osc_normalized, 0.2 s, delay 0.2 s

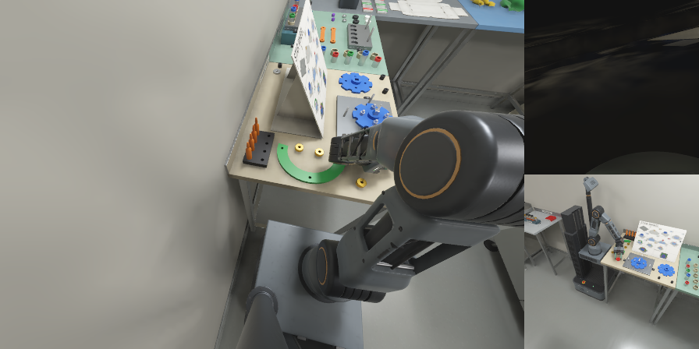R 406 -143 37, 30 -89 -33, 95 31 4, 41. Base. Head 12 60. Camera 5 180 497, 49 10 -87, 21 -98 0

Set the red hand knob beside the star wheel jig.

[0.002, 0.001, -0.003, 0.000, 0.000, 0.000, -0.19, 0.000, 0.000, 0.000, 0.000, 0.000]
